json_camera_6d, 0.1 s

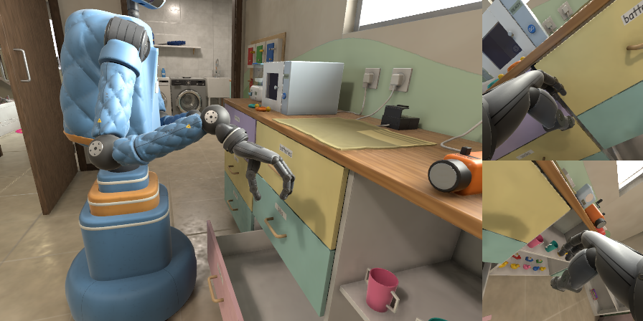R 70 78 622, 15 99 3, 94 -14 -31, 49, tips 17 14 123, 27 79 124, 6 79 124, -16 80 121. L -15 -61 1150, 43 82 38, -85 51 -13, 49, tips 17 -14 124, 27 -79 125, 6 -79 124, -16 -80 121. Camera 1021, 3 -94 -33
{"right": {"position": [0.070, 0.078, 0.622], "rotation": [0.302, -0.076, 0.950, 0.941, -0.135, -0.310], "gripper": 0.049, "thumb": [0.017, 0.014, 0.123], "index": [0.027, 0.079, 0.124], "middle": [0.006, 0.079, 0.124], "ring": [-0.016, 0.080, 0.121]}, "left": {"position": [-0.015, -0.061, 1.150], "rotation": [0.301, 0.267, -0.916, -0.852, 0.506, -0.132], "gripper": 0.049, "thumb": [0.017, -0.014, 0.124], "index": [0.027, -0.079, 0.125], "middle": [0.006, -0.079, 0.124], "ring": [-0.016, -0.080, 0.121]}}

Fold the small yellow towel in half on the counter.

{"right": {"position": [0.098, 0.040, 0.619], "rotation": [0.279, -0.117, 0.953, 0.939, -0.175, -0.297], "gripper": 0.049, "thumb": [0.017, 0.014, 0.123], "index": [0.026, 0.079, 0.124], "middle": [0.006, 0.079, 0.124], "ring": [-0.016, 0.080, 0.121]}, "left": {"position": [0.000, -0.095, 1.110], "rotation": [0.207, 0.243, -0.948, -0.866, 0.497, -0.062], "gripper": 0.049, "thumb": [0.017, -0.013, 0.124], "index": [0.026, -0.080, 0.125], "middle": [0.006, -0.079, 0.125], "ring": [-0.016, -0.080, 0.121]}}
